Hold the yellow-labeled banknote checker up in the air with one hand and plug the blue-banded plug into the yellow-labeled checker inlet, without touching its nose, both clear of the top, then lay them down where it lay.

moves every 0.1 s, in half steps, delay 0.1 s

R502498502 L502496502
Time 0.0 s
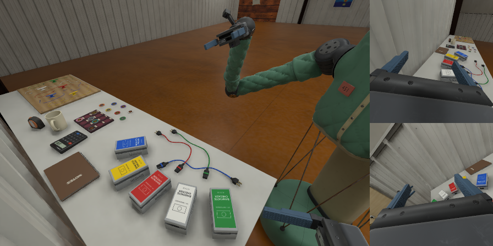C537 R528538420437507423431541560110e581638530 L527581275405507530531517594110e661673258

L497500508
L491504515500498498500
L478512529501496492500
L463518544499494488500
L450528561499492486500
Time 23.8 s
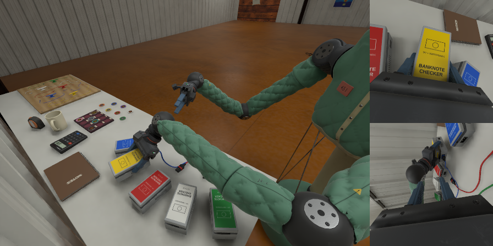C537 R486608419455529415488592538040e600669511 L439640365436569466445489583070e560592290

R517486513529494522500 L499528484476498496500
R517486515531494522500e486472531 L501526490484498497500
R517486515529494522500 L502518494
R515484515529496522500 L504508498498500500500
R513484517529496520500 L504502498
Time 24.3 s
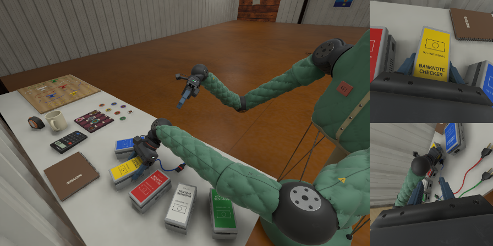C537 R490605424452542423468574560040e597661522 L439647363438565457443501582070e559593294

R515488513525496518500
R511490511519496513500
R508492506513498509500 L502498500
R504494502508498505500
hold
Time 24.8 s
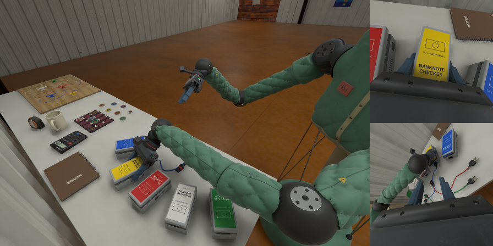C537 R492603427449548429459559570040e596655528 L439647363438565457443500582070e559594294

hold
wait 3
R504496496
hold
R502496496
hold
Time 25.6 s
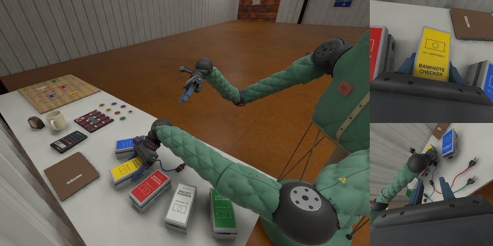C537 R492603426449549429459559570040e596655528 L439647363438565457443500582070e559594295

hold
hold
L502496498
hold
hold
hold
L504494498
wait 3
L502496498500500500530
hold
hold
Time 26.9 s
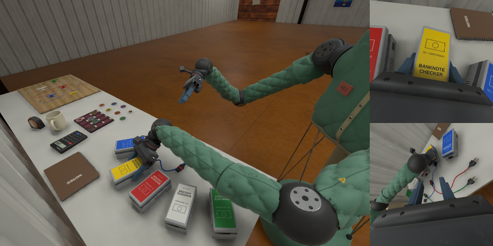C537 R492603426449549429459559570040e596655528 L439647363438565457443501582082e559594294

R502498498
hold
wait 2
L502498498
L502496500
L508484505
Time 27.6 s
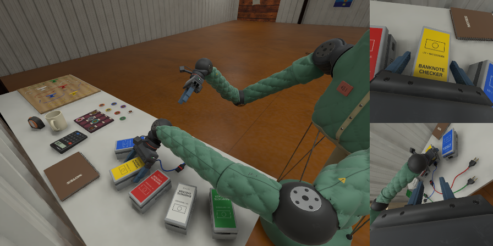C537 R492603426449549429459559570040e596655528 L439647363438565457443501582100e559594294

L516466507
L528444506
L540426505
L553424491
L566428478
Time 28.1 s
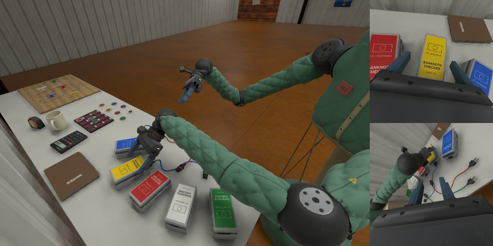C537 R492603426449549429459559570040e596655528 L447632364438565457444501583100e560587288

L575434461
L579440453
L575450455
L563458460e523482455
L546468471
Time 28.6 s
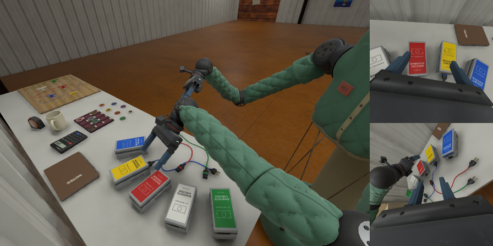C537 R492603426449549429459559570040e596655528 L466617354437565457444500583100e568581270

L527480484
L515492491
hold
hold
L502496498
hold
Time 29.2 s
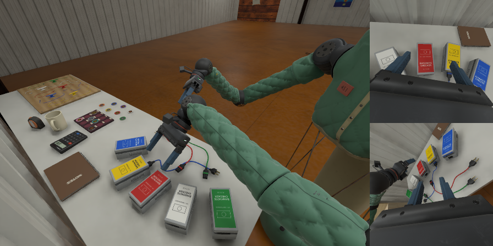C537 R492603426449549429459559570040e596655528 L470615351438565457443501582100e570580267

hold
L502496496
hold
L502498496
hold
hold
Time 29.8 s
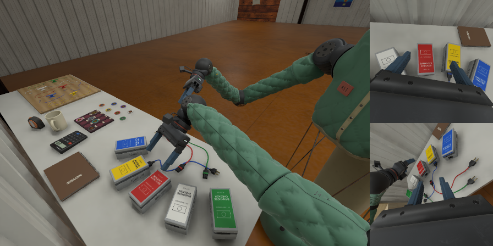C537 R492603426449549429459559570040e596655528 L470615351438565457443501582100e570580267

hold
hold
hold
hold
hold
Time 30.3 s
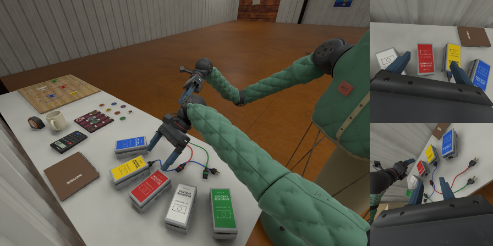C537 R492603426449549429459559570040e596655528 L470615351438565457443501582100e570580267

done
